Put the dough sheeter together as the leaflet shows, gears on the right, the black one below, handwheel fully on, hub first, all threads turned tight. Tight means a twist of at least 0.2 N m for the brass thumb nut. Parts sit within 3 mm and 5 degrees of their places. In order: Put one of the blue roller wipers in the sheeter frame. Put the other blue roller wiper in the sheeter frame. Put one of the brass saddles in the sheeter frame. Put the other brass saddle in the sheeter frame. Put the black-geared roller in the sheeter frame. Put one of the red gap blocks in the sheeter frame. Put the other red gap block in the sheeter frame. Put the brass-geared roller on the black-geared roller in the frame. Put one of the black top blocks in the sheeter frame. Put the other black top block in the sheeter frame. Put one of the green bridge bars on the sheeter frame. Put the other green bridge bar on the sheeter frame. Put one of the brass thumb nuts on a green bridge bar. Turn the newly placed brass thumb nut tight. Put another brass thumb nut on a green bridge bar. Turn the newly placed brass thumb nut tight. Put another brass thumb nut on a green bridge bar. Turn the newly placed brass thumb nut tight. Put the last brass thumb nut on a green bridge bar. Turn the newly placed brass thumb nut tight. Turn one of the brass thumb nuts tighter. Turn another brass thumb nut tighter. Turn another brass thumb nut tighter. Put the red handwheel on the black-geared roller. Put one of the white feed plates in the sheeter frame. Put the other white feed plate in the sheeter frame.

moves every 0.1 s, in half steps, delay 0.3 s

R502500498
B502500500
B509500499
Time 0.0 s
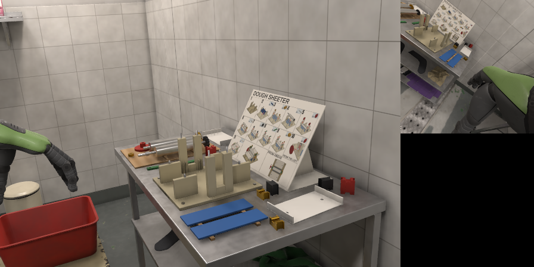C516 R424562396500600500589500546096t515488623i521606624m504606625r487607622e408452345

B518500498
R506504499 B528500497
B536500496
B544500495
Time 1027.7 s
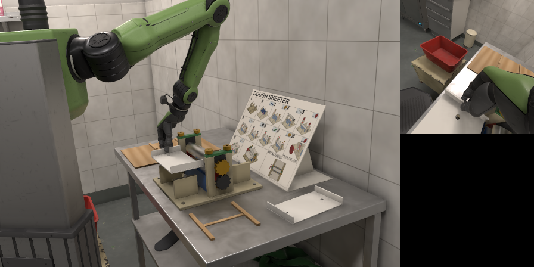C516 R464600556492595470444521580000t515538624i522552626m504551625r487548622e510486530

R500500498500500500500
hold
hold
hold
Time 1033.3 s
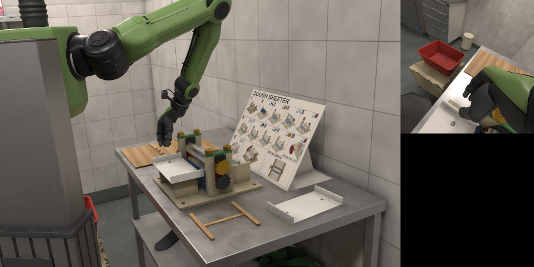C516 R463592561485594470446517582026t515526624i521567626m504567625r488568622e509480527

R587468543494516511500
R596482531494516509500
R600496518493518508500
R601506503491520508500
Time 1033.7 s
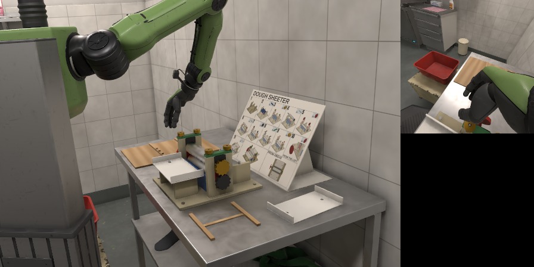C516 R471580572473591468451516586028t515525624i521568626m504568625r488569622e509477524

R601516485491520508500
R598522471491520508500
R593528458491520508500
R587532447491522508500
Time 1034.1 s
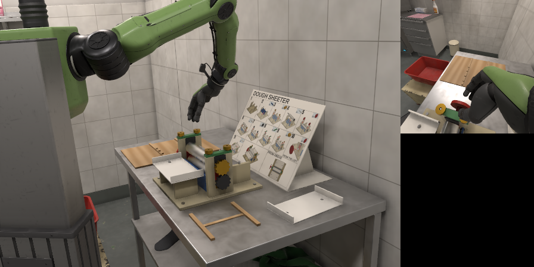C516 R492579577462586467462518591028t515525624i521568626m504568625r488569622e514484520

R579532440493522508500
R576528435495520507500
R575526429495520505500
R572526425493520506500
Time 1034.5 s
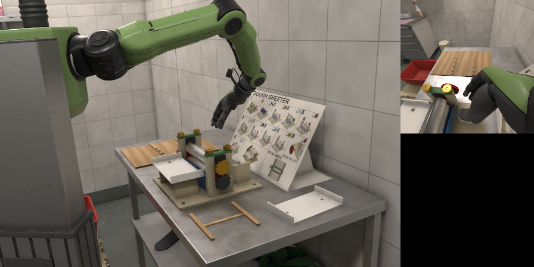C516 R515586568449580470477521595028t515525624i521568626m504568625r488569622e521497510

R567524422495520503500
R563522419495520503500
R560518416495520503500
R557516414496520501500
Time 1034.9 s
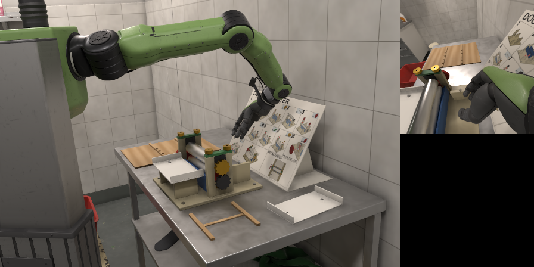C516 R531591553441576475491524597028t515525624i521568626m504568625r488569622e524506500

R553514411496520501500
R550514410496520499500
R548512408496522499500
R548510410497524497500
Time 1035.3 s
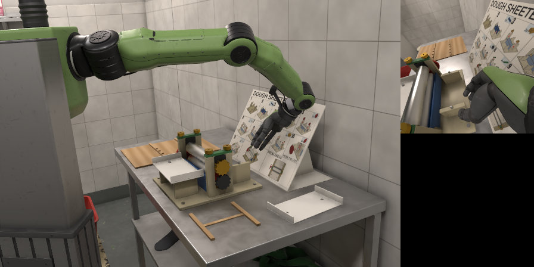C516 R544595535436575483506527596028t515525624i521568626m504568625r488569622e525514490

R554510417496528493500
R556508429493530487500
R559508451492528483500
R560506473492528481500
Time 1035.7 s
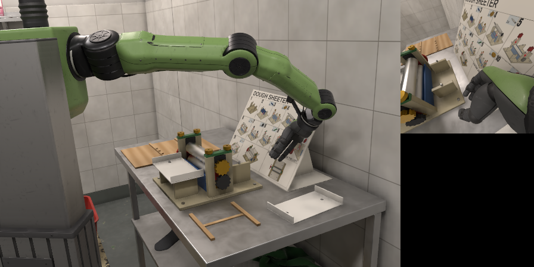C516 R554598518434575491521529593028t515525624i521568626m504568625r488569622e524518482

R561504489492528479500
R563504497493526477500
R563504499493526477500
R561502497493526477500
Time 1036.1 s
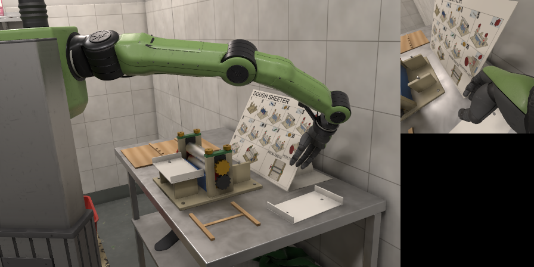C516 R569600507444583502547530583028t515525624i521568626m504568625r488569622e523521477

R556500494495522478500
R546498494498518480500
R536498494499514486500
R523498495498512490500
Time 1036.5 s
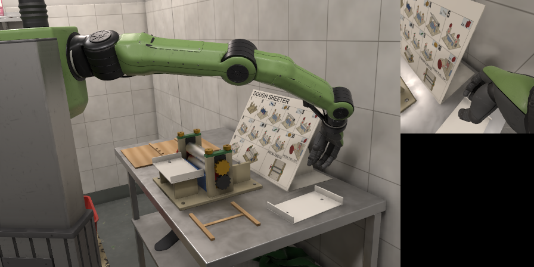C516 R582601507458590506565525572028t515525624i521568626m504568625r488569622e523521477

R511498496
hold
R500500498
hold
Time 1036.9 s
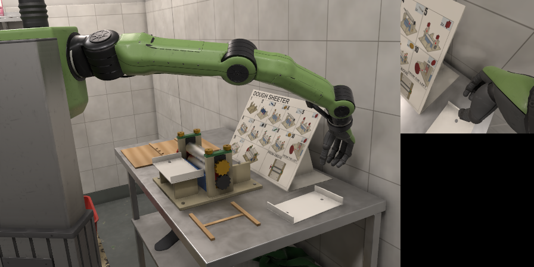C516 R591600506469595509576519563028t515525624i521568626m504568625r488569622e523521478

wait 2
R500504498
R500518498e500516500
R500534498e500532500
R500546498e500542500
R500550498e500546500
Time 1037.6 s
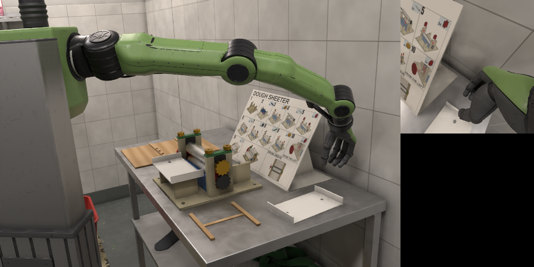C516 R591601506469595509576519563028t515525624i521568626m504568625r488569622e523522478

R500548498e500544500
R500540498e500542502
R500526498e500530502
hold
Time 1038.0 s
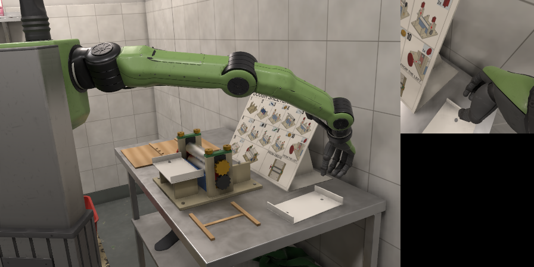C516 R591611506469595509576519563028t515525624i521568626m504568625r488569622e523532477

hold
R498500498
hold
hold
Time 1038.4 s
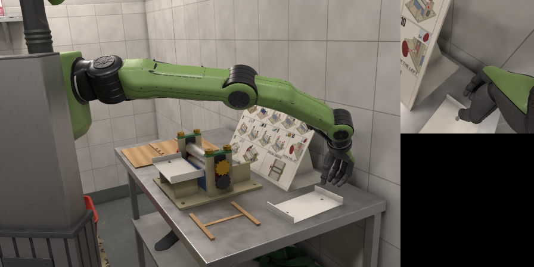C516 R591616506469595509576519563028t515525624i521568626m504568625r488569622e523536478

R501498496
R503496495
R501496496502500498500
hold
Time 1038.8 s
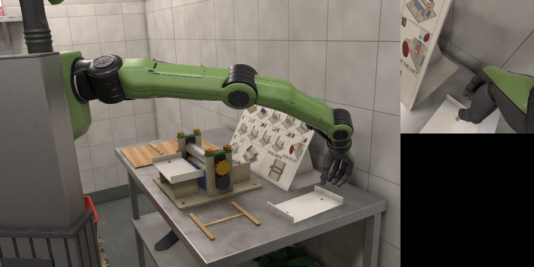C516 R591616506469595509576519563028t515525624i521568626m504568625r488569622e523536478

R500500498500500500500
hold
hold
R500510498e500510500
R500528498e500528500
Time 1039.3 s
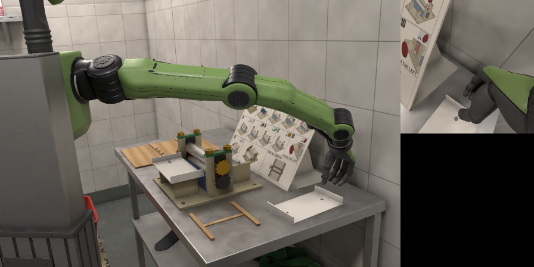C516 R591615505470595509576518563028t515525624i521568626m504568625r488569622e523536477

R500540498e500540500
R500542498e500542500
R500536498e500538502
R500522498e500524502
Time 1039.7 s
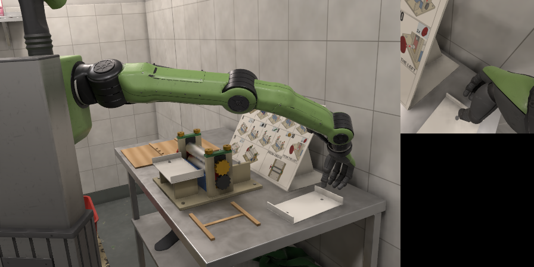C516 R591620505470595509576518563028t515525624i521568626m504568625r488569622e523539477

hold
hold
hold
hold
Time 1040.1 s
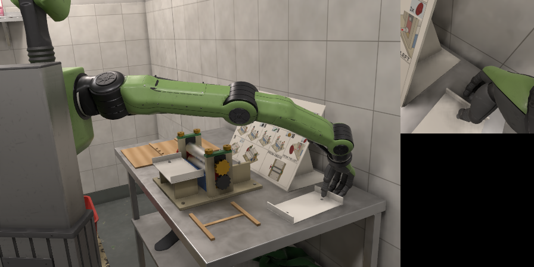C516 R591626505470595509576518563028t515525624i521568626m504568625r488568622e523547478

Rt500504500i500494500m500496500r500496500
Rt500505500m500495500r500495500
Ri500493499m500495500r500495500
Rt500504500i500493499m500495500r500495500
Rt500503500i500494500m500495500r500495500
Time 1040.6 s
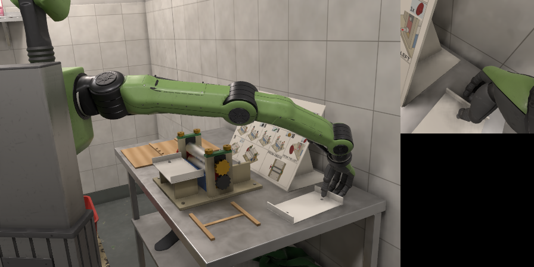C516 R591626505470595509576518563024t515527624i521566626m504566625r488566622e523547478

Rt500503500m500495500r500495500
Rt499504500i500495500m500495500r500495500
Rt499504500i500494500m500495500r500495500
Rt500504500i500494500m500495500r500495500
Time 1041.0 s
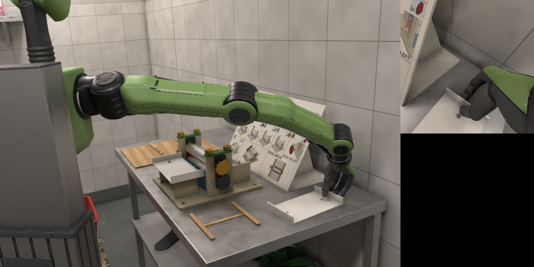C516 R591626505470595509576518563012t516532624i521558625m504559625r488560622e523547478

Rt500504500i500497500m500495500r500495500
Rt501506498i500495498m500499499r500494500
Rt502517494i499489495m500497498
Rt503527487i499485492m500495496
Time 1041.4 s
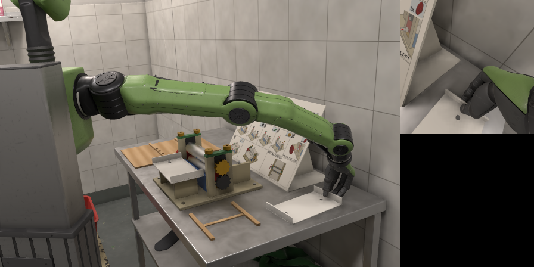C516 R591626505470595509576518563004t515535625i521553626m504553626r488554622e523547478

Rt503530486i498486492
Rt503531486i496483492m501493497r501495497
Ri492485493m501494498r501493497
Ri493484493
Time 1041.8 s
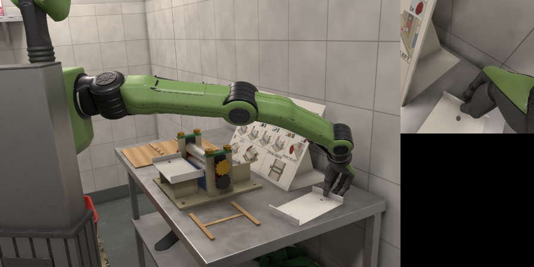C516 R591626505470595509576518563000t516536624i527549625m504550623r487550623e523547478

Ri496481491r501495497
hold
hold
hold
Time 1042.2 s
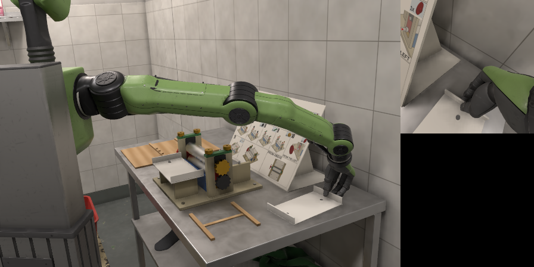C516 R591626505470595509576518563000t516537624i521552626m504550624r487548622e523547478

hold
R499500496
Rr501497499
hold
hold
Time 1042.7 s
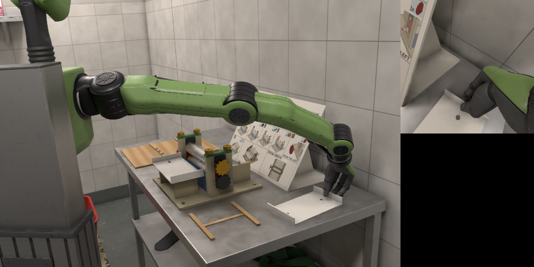C516 R591626505470595509576518563000t516537624i521552626m504550624r488548621e523547477

R500496498
R500484498e500482502
R498466498e500466502
R496452499e500454502
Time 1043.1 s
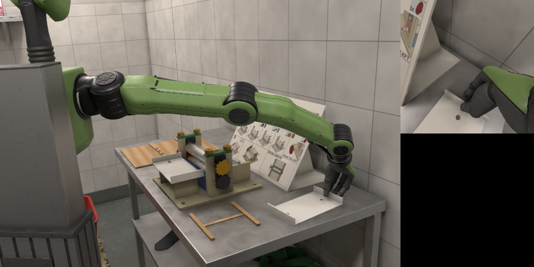C516 R592626505470595509576518563000t516537624i521552626m504550624r488548622e523547477

R496444499e501452504
R498446498e501454504
R498452498e500456502
R498456498t502529487m500493497e500456502
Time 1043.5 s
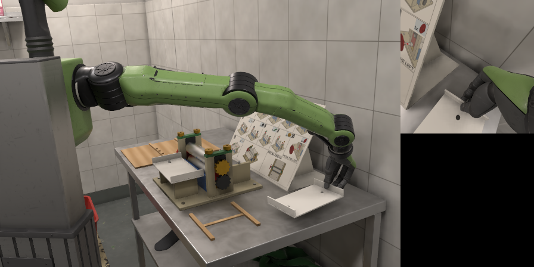C516 R592618505470595509576518563000t516537624i521552626m504550624r488548621e523541477

R495464497e500458500
R495480497e500472498
hold
hold
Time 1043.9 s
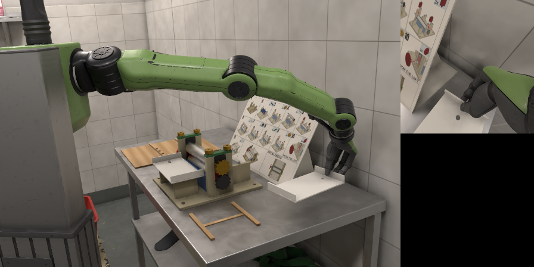C516 R592607505470595509576518563000t516537624i521551626m504550624r488548621e523528478

hold
hold
R496496499
R487494497501492504500
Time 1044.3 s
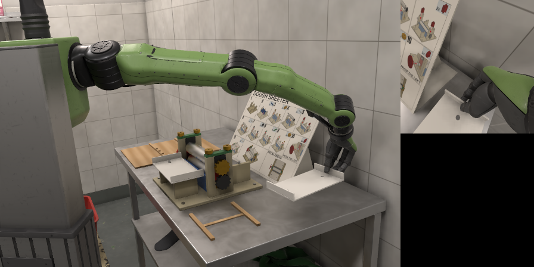C516 R591606505470595509576518563000t516537624i521551626m503550624r488548621e523527477

R476494495502482508500
R464492493504476509500
R455490491504470511500
R451490490507466513500
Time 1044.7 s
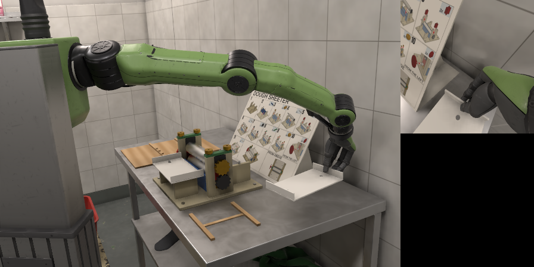C516 R590606505468594508573519566000t516537624i521551626m504550624r488548621e523527477

R451490490507468515500
R451490492507468513500
R450490494507466513500t501530486m501493496r500498499
R448492495509468512500
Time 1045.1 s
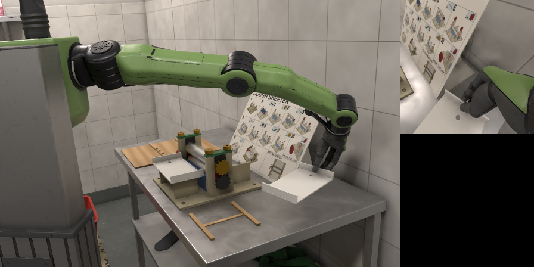C516 R579604503457590503551521583000t515537624i521551626m504550624r488548621e523529476

R448494497508468510500
R451494500510468510500
R452494506510468510500
R453492520510466508500
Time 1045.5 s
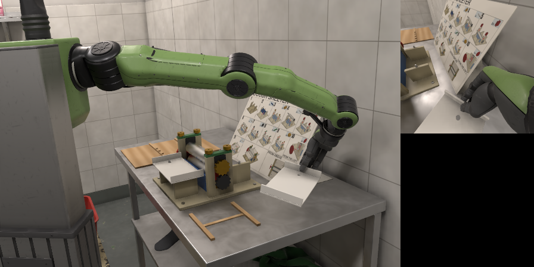C516 R568602502450586497527519594000t515537624i521551626m504550624r488548621e523529476

R457490536509466506500
R459488558507468503500
R459486576506468501500
R460486590506470499500
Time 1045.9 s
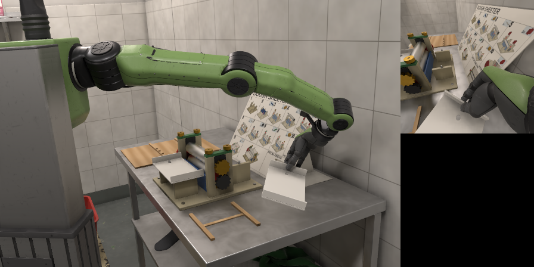C516 R560601505447584492504512599000t515537624i521551626m504550624r488548622e523528477

R463488596503474495500
R464488598501478494500
R463488596500480492500
R461488594499482488500
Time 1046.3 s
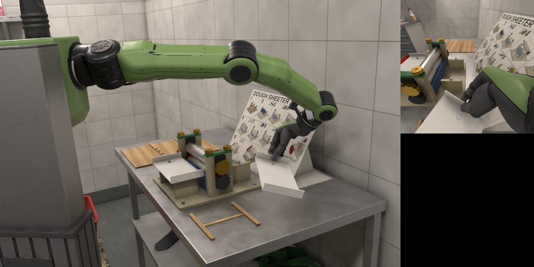C516 R551599523450585483481508598000t515537624i521551626m504550624r488548622e525522485

R459486595499484486500
R452486592499482486500
R447488587501482485500
R442488584501480485500
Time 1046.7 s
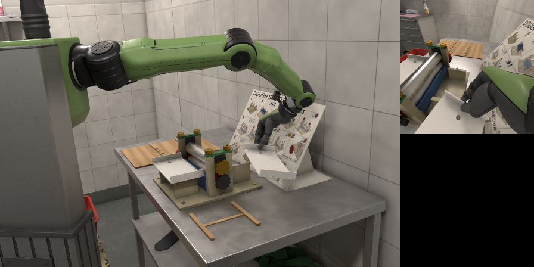C516 R543596544460588476467511594000t515537624i521551626m504550624r488548622e524515499

R435490579501480485500
R425496571501482485500
R418500558501484485500
R420502539500486490500
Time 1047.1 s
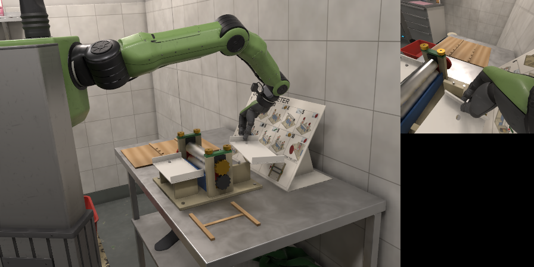C516 R532594564474592470455516588000t515537624i521551626m504550624r488548622e521505513

R427504524501490494500
R443506512499494496500
R462504504500496498500
R481502498
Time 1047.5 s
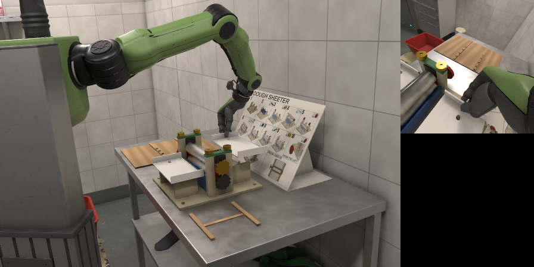C516 R514595576487594468446521581000t515537624i521551626m504550624r488548621e513496526

R493498497
hold
hold
R499500496
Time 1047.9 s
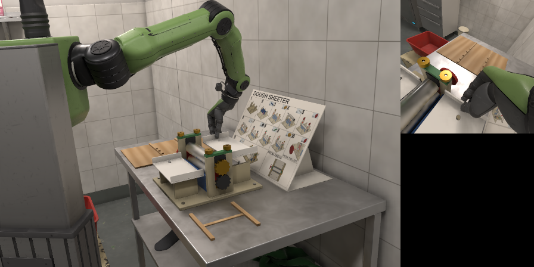C516 R509596577489594467445521580000t515537624i521551626m504550624r488548621e512494528

R499508496e498512500
R499520496e498524502
R502524498e498528502
R502518498e498520502
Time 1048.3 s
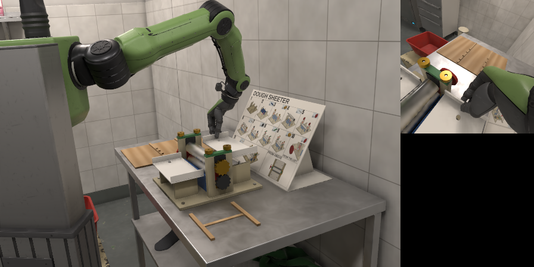C516 R508597577489594468444521580000t515537624i521551626m504550624r488548621e512495528

R500506498
hold
hold
hold
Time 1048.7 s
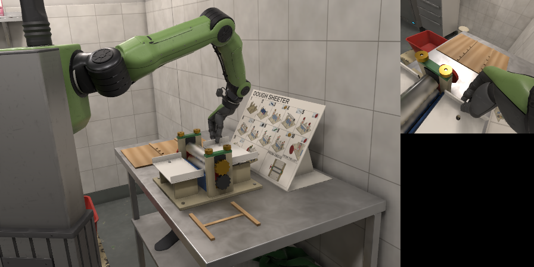C516 R509601577488594468444521580000t515537624i521551626m504550624r488548621e512499528

Rt501530486i498481491m501492495r500498500
hold
hold
R499500496498500498500
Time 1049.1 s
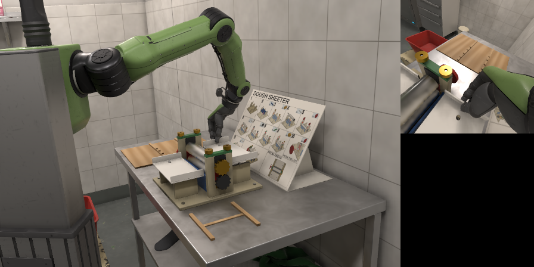C516 R509601577489594468444521580000t515537624i521551626m503550624r488548621e512499528

R499502496498502498500r501497499
R499502496498502498500
R499502496
hold
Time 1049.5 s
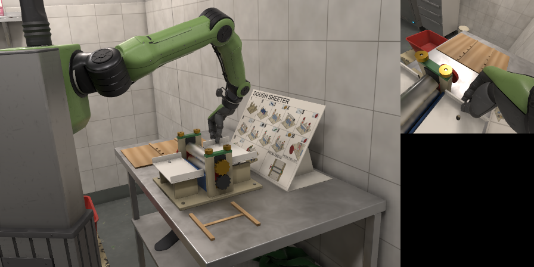C516 R509601577489594467445522581000t514537624i520551626m503549624r487548622e512499528

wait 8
R501500496
R501504496e500506500
R499506496e498508502
R500506498e498508502
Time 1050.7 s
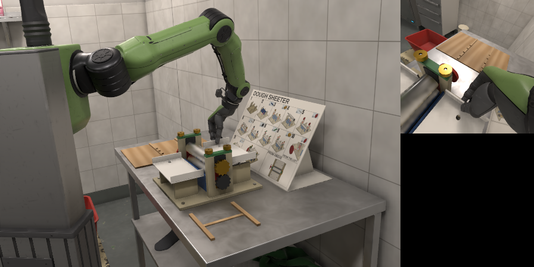C516 R509602577489594466445523581000t514537624i520551626m503549623r488547622e512500529

R500506498e498508502
R500506498e498508502
R497506497e498508502
R499506496e498508502
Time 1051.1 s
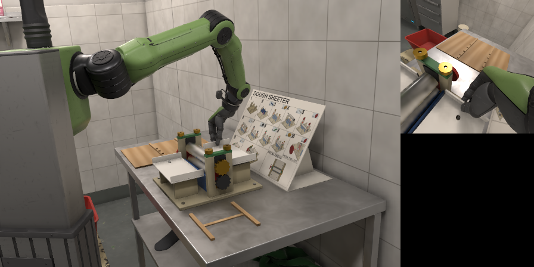C516 R509603577489594466445523581000t514537624i520551626m503549623r488547622e512501528

R499506496e498508502
R499504496e498506502
R499502496e500506500
R499502496
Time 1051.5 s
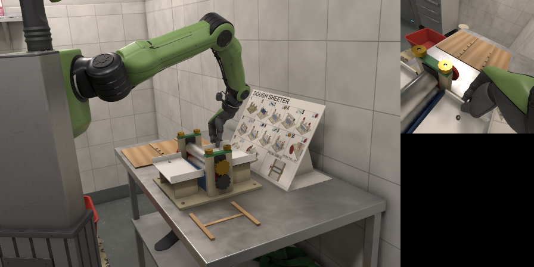C516 R509605577489594466445523581000t514537624i520551626m503549623r488547622e512503528

hold
hold
R499498496
hold
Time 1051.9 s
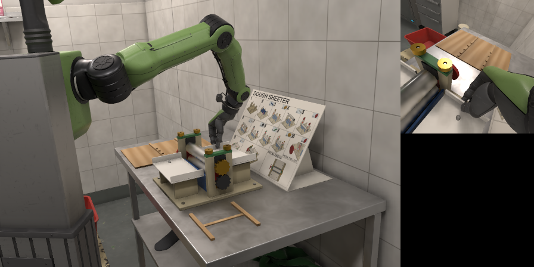C516 R509606577489594466445523581000t515537624i520551626m503549623r488547622e512504529

hold
R499498496502498500500
hold
R499498494504496501500
R499498494504496501500
R499498494502496500500
R497498497502496500500
